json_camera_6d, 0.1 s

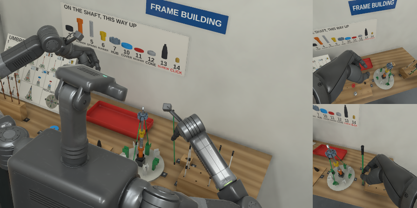R 68 120 1478, -44 54 72, 54 -48 69, 0, tips 15 39 124, 16 55 126, 7 45 64, -10 42 57, -22 41 52. L -222 -113 1489, 41 83 38, -36 54 -76, 5, tips 15 -32 124, 16 -61 126, 6 -43 74, -10 -40 66, -21 -39 59. Base. Camera 1247, 6 -80 -59
{"right": {"position": [0.068, 0.120, 1.478], "rotation": [-0.721, -0.688, 0.078, 0.535, -0.482, 0.694], "gripper": 0.000, "thumb": [0.015, 0.039, 0.124], "index": [0.016, 0.055, 0.126], "middle": [0.007, 0.045, 0.064], "ring": [-0.010, 0.042, 0.057], "little": [-0.022, 0.041, 0.052]}, "left": {"position": [-0.222, -0.113, 1.489], "rotation": [0.835, -0.176, -0.522, -0.363, 0.536, -0.762], "gripper": 0.005, "thumb": [0.015, -0.032, 0.124], "index": [0.016, -0.061, 0.126], "middle": [0.006, -0.043, 0.074], "ring": [-0.010, -0.040, 0.066], "little": [-0.021, -0.039, 0.059]}, "base": [0.000, 0.000, 0.000]}

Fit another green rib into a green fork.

{"right": {"position": [0.042, 0.118, 1.525], "rotation": [-0.754, -0.645, 0.122, 0.535, -0.497, 0.683], "gripper": 0.000, "thumb": [0.017, 0.048, 0.121], "index": [0.017, 0.046, 0.123], "middle": [0.007, 0.045, 0.064], "ring": [-0.010, 0.042, 0.057], "little": [-0.021, 0.040, 0.052]}, "left": {"position": [-0.222, -0.113, 1.489], "rotation": [0.834, -0.177, -0.523, -0.364, 0.536, -0.762], "gripper": 0.005, "thumb": [0.015, -0.032, 0.124], "index": [0.016, -0.062, 0.126], "middle": [0.006, -0.043, 0.074], "ring": [-0.010, -0.040, 0.066], "little": [-0.021, -0.040, 0.059]}, "base": [0.000, 0.000, 0.000]}
